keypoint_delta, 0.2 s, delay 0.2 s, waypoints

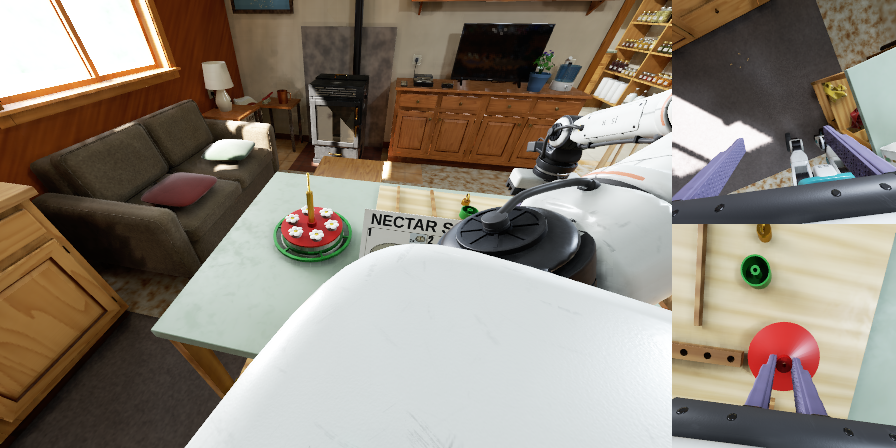R 469 442 499, 1 100 1, 98 -1 -21, 25. L -431 118 -56, 0 100 0, 47 0 88, 128. Base. Head -62 40. Camera 527, 0 64 77, 100 0 0

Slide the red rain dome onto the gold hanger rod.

R473464505522499493473500503 L500500499 B500500500 E500500
